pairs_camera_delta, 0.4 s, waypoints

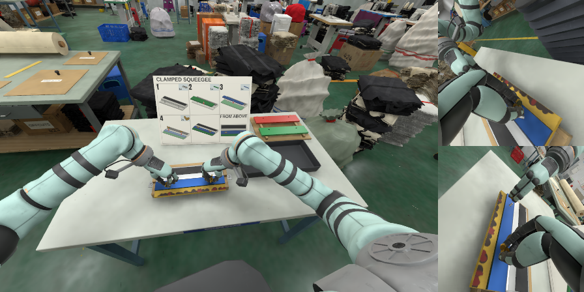R -25 115 558, -4 68 73, -97 -19 12, 7, tips 13 30 104, 18 50 106, 3 50 105. L -175 125 534, -4 67 74, -99 -15 8, 6, tips 13 -29 104, 18 -46 106, 4 -49 105. Base. Camera 565, 4 -68 -73

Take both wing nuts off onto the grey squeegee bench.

R: position x=+6 y=+37 z=-30 rotation rx=+0.2 ry=-1.2 rz=-1.2 grip=-7 thumb thumb_x=+1 thumb_y=+6 thumb_z=-2 index index_x=+0 index_y=-5 index_z=-2 middle middle_x=+0 middle_y=-2 middle_z=-1 | L: position x=+4 y=+25 z=-20 rotation rx=+0.2 ry=-10.7 rz=-12.0 grip=-6 thumb thumb_x=+1 thumb_y=-8 thumb_z=-2 index index_x=-1 index_y=+6 index_z=-2 middle middle_x=+0 middle_y=+4 middle_z=-2 | base forward=+0 left=+0 turn_left=+0.0
